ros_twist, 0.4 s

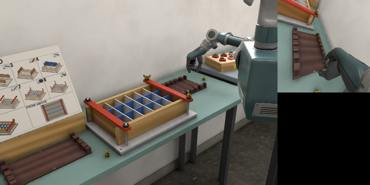R 266 -622 62, 0 0 -100, 99 16 0, 16, tips 16 25 124, 15 69 126, 6 43 75, -10 41 66, -21 39 59. Base. Camera 275 926 660, 18 -88 -43, -98 -19 -3

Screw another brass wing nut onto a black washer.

twist: {linear: {x: -0.126, y: -0.126, z: -0.057}, angular: {x: -0.01, y: 0.02, z: -0.46}}
gripper: {position: 0.016}
thumb: {thumb_x: 0.000, thumb_y: 0.000, thumb_z: 0.000}
index: {index_x: 0.000, index_y: 0.000, index_z: 0.000}
middle: {middle_x: 0.000, middle_y: 0.000, middle_z: 0.000}
ring: {ring_x: 0.000, ring_y: 0.000, ring_z: 0.000}
little: {little_x: 0.000, little_y: 0.000, little_z: 0.000}
cmd_vel: {linear: {x: 0.000, y: 0.000}, angular: {z: 0.000}}
